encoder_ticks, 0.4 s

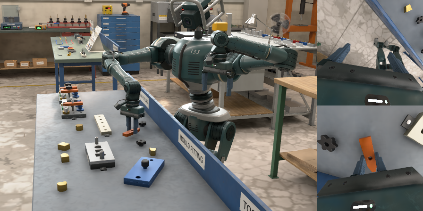R joints 87 19 -104 93 -94 75 -114, 445 -36 35, 1 0 -100, 15 -99 0, 28. L joints 148 77 -124 117 -69 105 -140, 340 359 285, 0 0 -100, 0 -100 0, 110. Torso joints 445. Base. Camera 1629 1293 666, -69 -67 -27, -70 71 2
3043,2264,860,3109,981,2896,755,28,3730,2924,642,3383,1266,3244,450,110,445,0,0,2048

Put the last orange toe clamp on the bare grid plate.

3141,2343,906,3186,1067,2972,837,16,3730,2924,642,3384,1266,3244,451,110,446,0,0,2048
